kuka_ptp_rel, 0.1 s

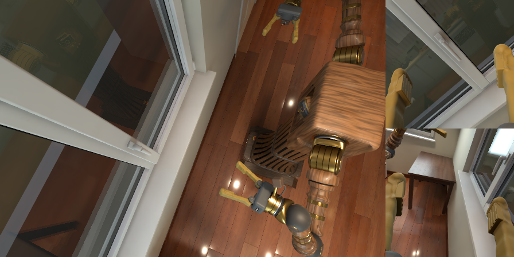R joints 144 70 63 118 6 -43 115, 361 -133 1481, 5 100 -7, 100 -5 -2, 100. L joints 151 106 89 126 92 61 -11, 367 445 1495, 98 -20 -7, -21 -88 -43, 100. Torso joints 548. Camera 401 494 2179, 20 -23 -95, -93 -36 -11

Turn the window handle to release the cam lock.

R: PTP_REL {A1 -0.06, A2 -0.04, A3 -0.02, A4 -0.01, A5 0.03, A6 0.02, A7 -0.09}
L: PTP_REL {A1 -0.01, A2 -0.17, A3 -0.03, A4 0.00, A5 -0.11, A6 -0.04, A7 0.20}
SET_torso({t1 -8.6})
